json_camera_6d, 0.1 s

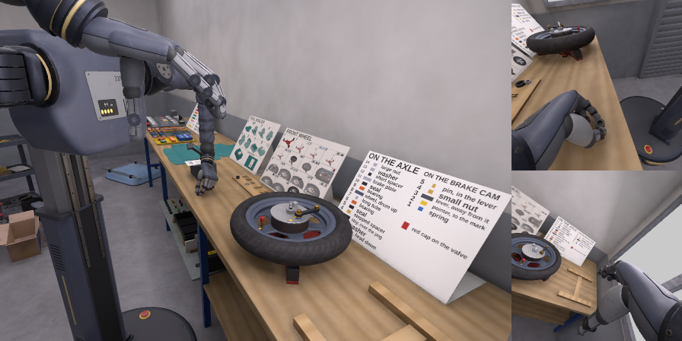R -109 -70 380, 23 89 39, 93 -32 18, 96, tips 15 -11 124, 21 103 125, 4 105 126, -13 105 122, -28 103 103. L -254 95 1234, -40 92 -1, -64 -27 72, 7, tips 16 -31 125, 15 -64 126, 6 -44 74, -10 -40 66, -21 -39 59. Base. Camera 523, 2 -94 -34
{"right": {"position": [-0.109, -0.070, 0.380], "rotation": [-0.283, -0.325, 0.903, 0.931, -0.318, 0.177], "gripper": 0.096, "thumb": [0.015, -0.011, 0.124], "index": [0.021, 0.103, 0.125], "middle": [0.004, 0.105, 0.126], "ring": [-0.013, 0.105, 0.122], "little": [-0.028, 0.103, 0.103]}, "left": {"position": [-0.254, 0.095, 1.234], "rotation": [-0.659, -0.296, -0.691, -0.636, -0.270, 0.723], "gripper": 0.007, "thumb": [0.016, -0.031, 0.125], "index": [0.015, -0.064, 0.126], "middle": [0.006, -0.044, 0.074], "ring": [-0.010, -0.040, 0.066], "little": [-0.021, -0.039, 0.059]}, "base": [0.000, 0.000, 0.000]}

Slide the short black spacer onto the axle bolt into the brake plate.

{"right": {"position": [-0.109, -0.070, 0.380], "rotation": [-0.283, -0.325, 0.903, 0.931, -0.318, 0.177], "gripper": 0.096, "thumb": [0.015, -0.011, 0.123], "index": [0.021, 0.105, 0.125], "middle": [0.004, 0.105, 0.126], "ring": [-0.013, 0.106, 0.122], "little": [-0.027, 0.103, 0.103]}, "left": {"position": [-0.254, 0.095, 1.234], "rotation": [-0.660, -0.296, -0.691, -0.636, -0.270, 0.723], "gripper": 0.000, "thumb": [0.016, -0.043, 0.121], "index": [0.017, -0.052, 0.122], "middle": [0.006, -0.044, 0.071], "ring": [-0.010, -0.040, 0.063], "little": [-0.021, -0.039, 0.056]}, "base": [0.000, 0.000, 0.000]}
